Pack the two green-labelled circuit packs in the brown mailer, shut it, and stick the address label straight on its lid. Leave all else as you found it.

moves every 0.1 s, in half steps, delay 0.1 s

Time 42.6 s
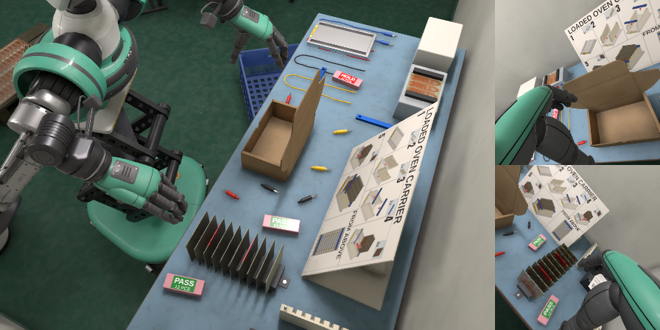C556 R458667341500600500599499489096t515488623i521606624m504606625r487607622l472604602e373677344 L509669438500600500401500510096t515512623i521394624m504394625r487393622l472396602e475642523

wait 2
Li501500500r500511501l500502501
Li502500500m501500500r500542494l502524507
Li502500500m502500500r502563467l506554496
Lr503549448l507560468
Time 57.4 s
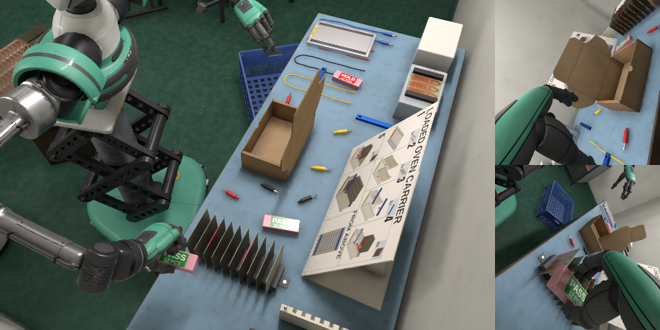C556 R464700329536593493521499598032t516523624i524570625m506569625r490541557l478542551e373651345 L513698489550584479470539587096t515512623i523394624m506394625r490460566l479461560e436690586

R514428572507506495500
R524444582509508496500
R535466589511510494500
R543484592511510494500
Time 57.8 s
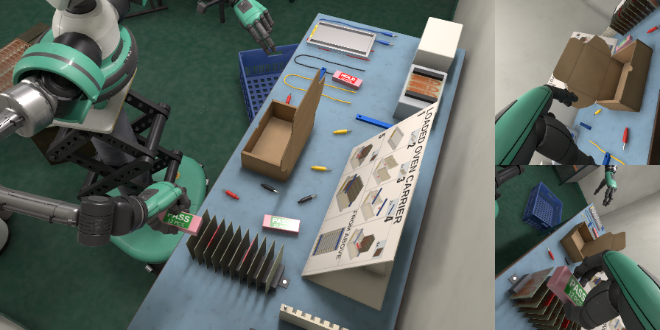C556 R468686345538592496526493596032t516523624i524570625m506569625r490543556l478542551e368648347 L513698489550584479470539587096t515512623i523394624m506394625r490460566l479461560e436690586

R546496595511510494500e506496499
R546500595511510494500
R546500595512510492500
R548500595512510492500
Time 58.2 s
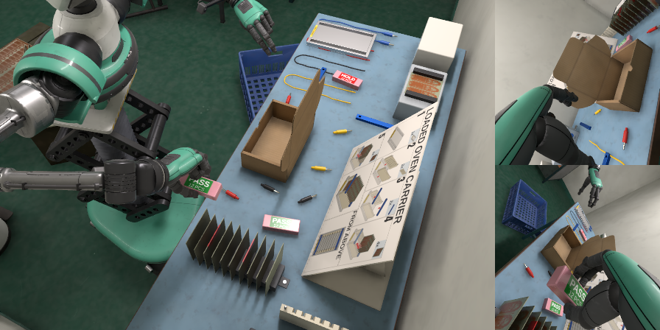C556 R477685365541591500533485593032t516523624i524570625m506569625r490543556l478542551e369647347 L513698489550584479470539587096t515512623i523394624m506394625r490460566l479461560e436690586

R548500595512510492500
R548500595511510494500
R548500595511510494500e546518483
R548500595512510492500e555526482
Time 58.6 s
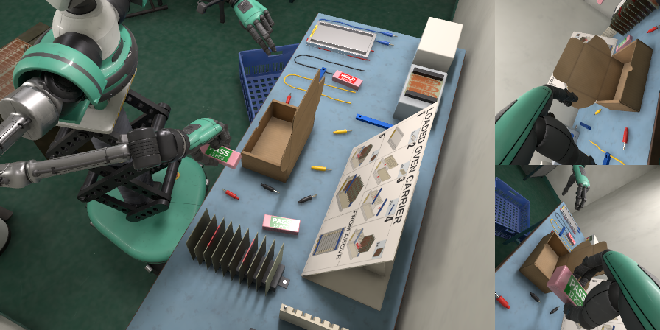C556 R487685385545589504539476589032t516523624i524570625m506569625r490543556l478542551e376650344 L513698489550584479470539587096t515512623i523394624m506394625r490460566l479461560e436690586

R548502595512510492500e567550481
R548508595511510494500
R547522591511510494500
R547534583512512492500
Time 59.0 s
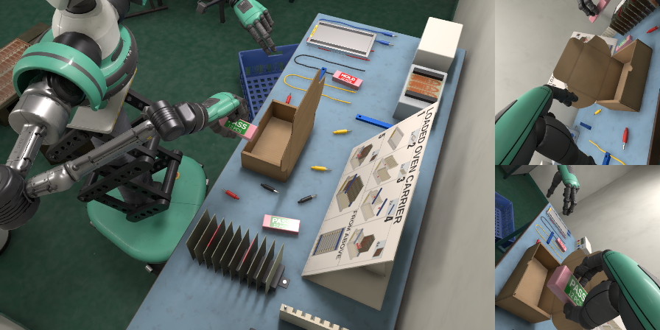C556 R497686406549587507544468584032t516523624i524570625m506569625r490543556l478542551e391662340 L513698489550584479470539587096t515512623i523394624m506394625r490460566l479461560e436689586

R540546573509510494500
R530550561505506495500
R520540543503504495500
R511526527
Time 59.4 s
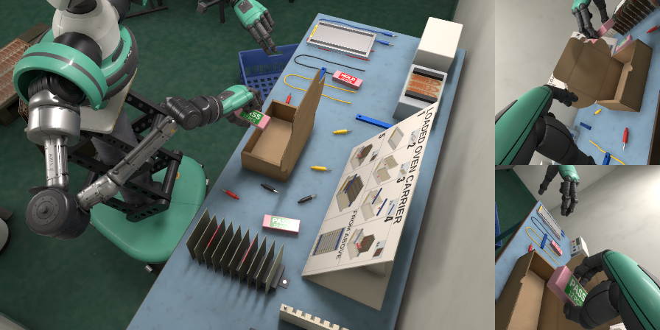C556 R504695420552585510548462579032t516523624i524570625m506569625r490543556l478542551e406685343 L513698489550584479470539587096t515512623i523394624m506394625r490460566l479461560e436689586

R504514511
hold
hold
hold
B500500496
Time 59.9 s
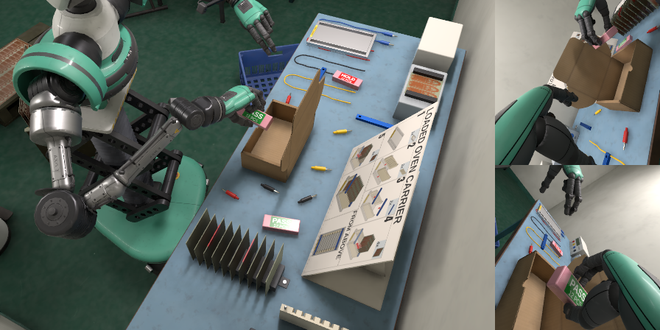C556 R505698422553584510548461579032t516523624i524570625m506569625r490543556l478542551e408689345 L513698489550584479470539587096t515512623i523394624m506394625r490460566l479461560e436689586

B500499486
B500498471
B499496455
R498498498502500500500 B499495443
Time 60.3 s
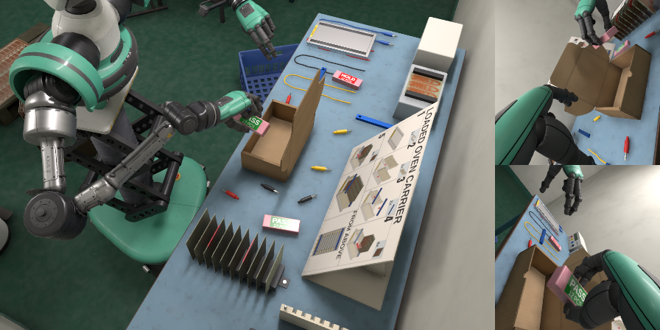C556 R503698415554584506552461576032t516523624i524570625m506569625r490543556l478542551e403689344 L514698482549584476475539589096t515512623i523394624m506394625r490460566l479461560e441689584

B499495434
B499495429
B499494427
B499494430
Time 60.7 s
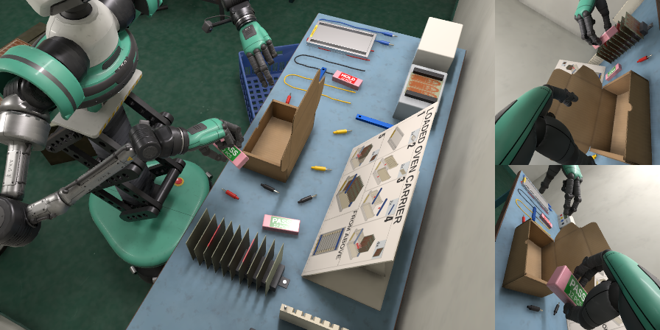C556 R489698391554584496566460564032t516523624i524570625m506569625r490543556l478542551e379689341 L513698454543584467493539592096t515512623i523394624m506394625r490460566l479461560e460689570

B499495436
B499496445
B499497458
B499498473
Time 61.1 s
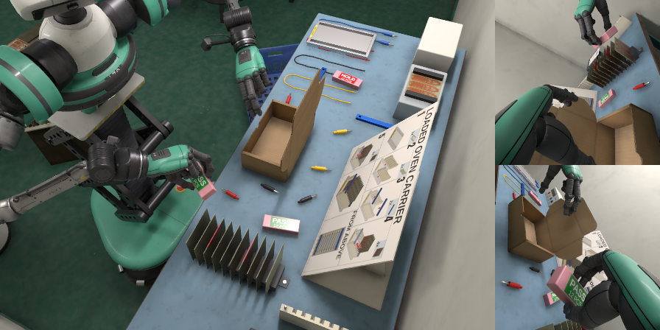C556 R472698372552584487576460551032t516523624i524570625m506569625r490543556l478542551e354689343 L507698430537584460510539592096t515512623i523394624m506394625r490460566l479461560e477690552

B500499489
Rt499513497i499497500m500490497
R502500500
hold
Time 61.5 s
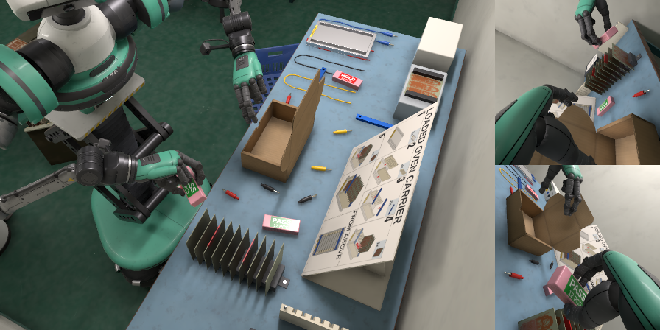C556 R469698370552584485578460548032t515523624i523571625m506569625r490543556l478542551e347689344 L506698426535584459513539591096t515512623i523394624m506394625r490460566l479461560e481689547

hold
hold
L501484484502500498500t500495501i500509501m500506500
L505470466507500497500t500489501i500514501m500511500
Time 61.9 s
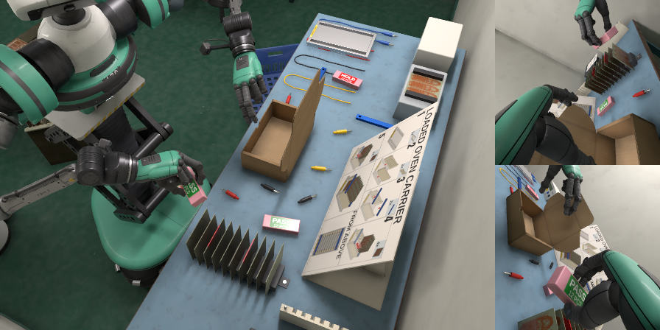C556 R469698370552584485578460548032t515523624i523571625m506569625r490543556l478542551e348689344 L506698426535584459513539591096t515512623i523395624m506394625r490460566l479461560e481689547

L509452445509500494500t500489501i501513500m500512500
L509444426512500492500t500488500i501511500m500512500
L508450410516502491500t500488500i500505500m500512500
L508466400518502489500t500494500i500506500m500506500
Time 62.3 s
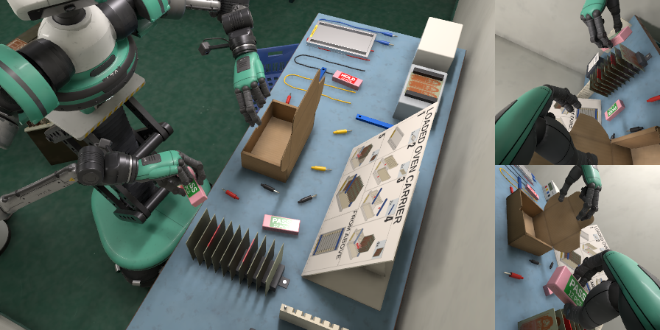C556 R469698370552584485578461548032t515523624i523571625m506569625r490543556l478542551e348689344 L508688413539586466514531594071t515497624i524413625m506410625r490460566l479461560e489693529

L507482393521500488500t500495500m500505500
L506496391521500488500t500496500i500502500m500502500
L507512393519500487500t500485499i499506500m500507499r500500498l500499498
L508530398516500489500t500499500i500501500m500501500r499500500l500499500
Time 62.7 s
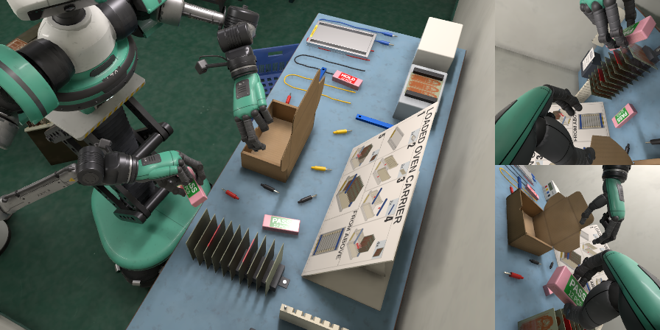C556 R469698370552584485578461548032t515523624i523571625m506569625r490543556l478542551e348689344 L510685391545587479517515597058t515489624i524417625m506416625r490460566l479461560e496688500

L508552410514500491500t500502500r500500501
L505570424512500492500m500498500r500500501l500500501
L506576440507502493500
L506572452505502495500
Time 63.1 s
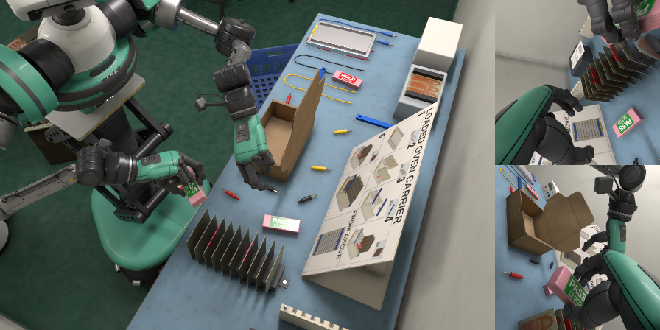C556 R469698369552584485578460548032t515523624i523571625m506569625r490543556l478542551e348689344 L512697373551586489518502598056t515488624i524418625m506417625r490460566l479461560e493685481

L504554468
L502534482500500498500
hold
L500506500
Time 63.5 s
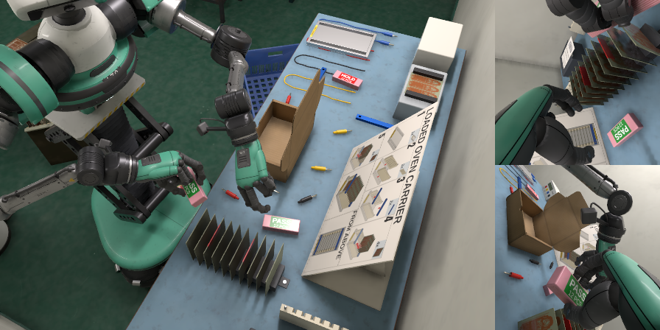C556 R469698370552584485578460548032t515523624i523571625m506569625r490543556l478542551e348689344 L513706367552585491518499598056t515488624i524418625m506417625r490460566l479461560e490688475

hold
hold
L513512498
L524528495
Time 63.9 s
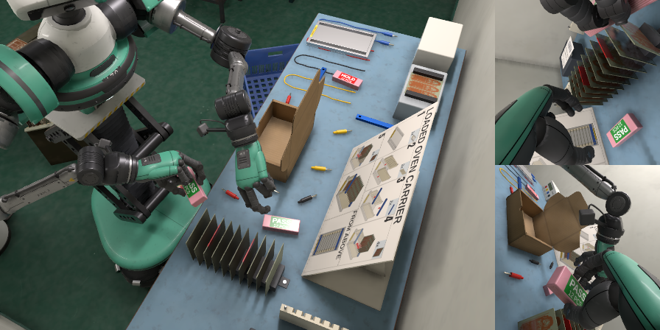C556 R469698370552584485578460548032t515523624i523571625m506569625r490543556l478542551e348689344 L513707367553585490518500598056t515488624i524418625m506417625r490460566l479461560e490688475

L530546492
L528558491500502500500
L520564494
L507566497
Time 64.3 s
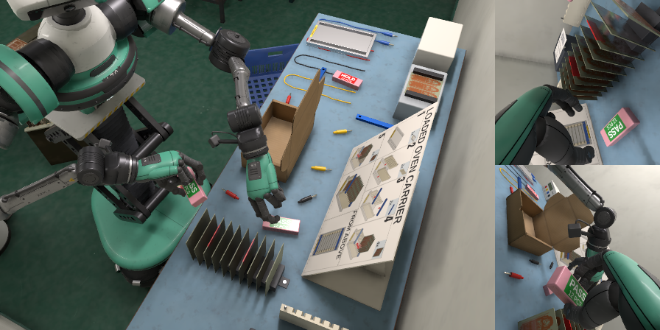C556 R469698370552584485578460548032t515523624i523571625m506569625r490543556l478542551e348689344 L519717366552585490519499598056t515488624i524418625m506417625r490460566l479461560e488691475

L502566500
L500566502
L500560502
L500550500
